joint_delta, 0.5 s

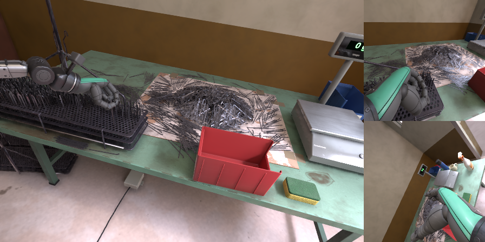R joints 22 62 47 144 68 -89 133, 401 -315 584, 81 59 -6, 55 -78 -31, 96, tips 15 -12 123, 21 106 124, 4 106 125, -13 107 122, -28 104 102. L joints 76 61 -83 97 77 -27 52, 596 170 166, 5 -61 -79, -100 -4 -3, 0, tips 18 -38 106, 19 -51 108, 6 -44 69, -10 -41 61, -22 -40 56. Torso joints 227. Camera 120 -131 537, 79 13 -60, 24 -96 11

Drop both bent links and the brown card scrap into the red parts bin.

R500500499500499500500500 L550530507546521450516500t501498499i500502499m500500500r500500500l501500501
